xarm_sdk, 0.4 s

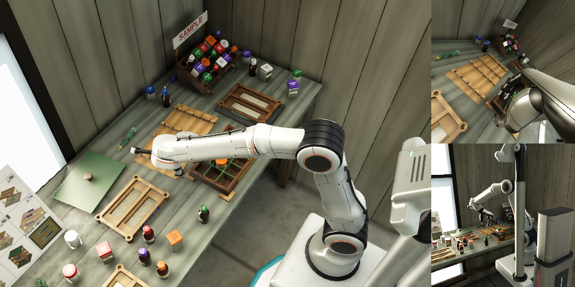R 610 29 133, 0 -1 -100, 29 -96 1, 47, tips 21 33 176, 34 100 178, 9 101 178, -14 56 93, -30 56 84. Base. Camera 60 653 1288, 35 -52 -78, -83 -55 -1
arm.set_servo_cartesian([609.8, 28.7, 132.5, 179.2, 0.3, 16.6])
arm.set_gripper_position(291)
arm.move_thumb(20.6, 32.6, 176.1)
arm.move_index(34.2, 100.4, 177.9)
arm.move_middle(9.0, 100.6, 178.0)
arm.move_ring(-13.7, 56.2, 92.8)
arm.move_little(-30.4, 55.6, 84.2)
base.move(0.0, 0.0, 0.0)

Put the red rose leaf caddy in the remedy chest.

arm.set_servo_cartesian([624.2, 129.4, 131.3, 179.7, 0.0, 29.7])
arm.set_gripper_position(292)
arm.move_thumb(20.8, 32.4, 176.1)
arm.move_ring(-13.7, 56.4, 93.3)
arm.move_little(-30.2, 55.6, 84.0)
base.move(0.0, -0.1, 0.0)
